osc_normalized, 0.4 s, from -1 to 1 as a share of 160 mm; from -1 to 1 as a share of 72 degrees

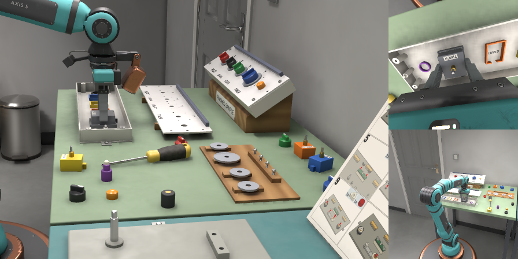R 401 84 36, 0 0 -100, -33 94 0, 53. Base. Camera 774 -1249 448, -10 95 -31, 99 11 4

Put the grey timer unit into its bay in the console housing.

[-0.001, 0.004, -0.021, 0.000, 0.000, 0.000, 0.21, 0.000, 0.000, 0.000]
